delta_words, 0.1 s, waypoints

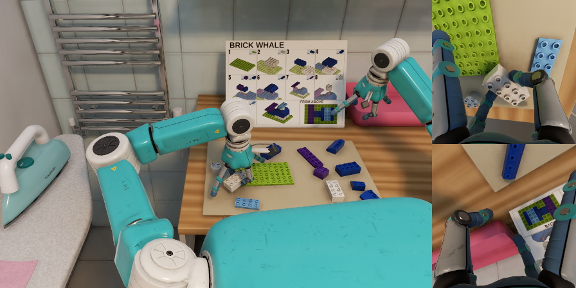R 436 530 927, -2 94 35, -25 -34 91, 46, tips 0 -29 124, 96 0 109, 0 30 123, -93 0 112. L 53 616 713, 5 99 15, 63 9 -77, 27, tips 0 18 123, 88 0 115, 0 -22 123, -87 0 116. Base. Camera 667, -1 58 82, 100 1 0

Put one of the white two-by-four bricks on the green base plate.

R down 1 away 1 tipaway 0t500500500i501500499m500500500r496500497 L right 52 away 21 tipaway 2 cw 17 tipleft 2 close 15t500491496i498500502m500512495r506500503 B500500500
